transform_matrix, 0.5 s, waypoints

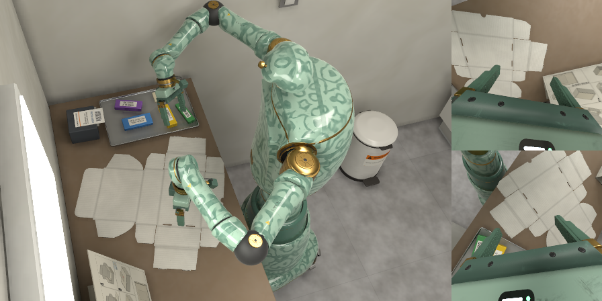R 431 -144 206, -20 46 -87, 49 81 32, 110. L 396 277 267, -1 1 -100, 22 98 1, 105. Base. Camera 389 1086 1705, -7 -58 -81, -100 5 5
right matrix: -0.850 0.487 -0.198 0.431 0.358 0.812 0.460 -0.144 0.385 0.320 -0.865 0.206; gripper: 0.110
left matrix: -0.976 0.218 -0.007 0.396 0.218 0.976 0.012 0.277 0.009 0.011 -1.000 0.267; gripper: 0.105
base: 0.000 0.000 0.000

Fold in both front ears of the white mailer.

right matrix: -0.335 0.942 -0.016 0.436 0.503 0.193 0.842 -0.147 0.797 0.274 -0.539 0.205; gripper: 0.030
left matrix: -0.888 0.459 -0.009 0.406 0.459 0.888 0.029 0.268 0.022 0.022 -1.000 0.245; gripper: 0.000
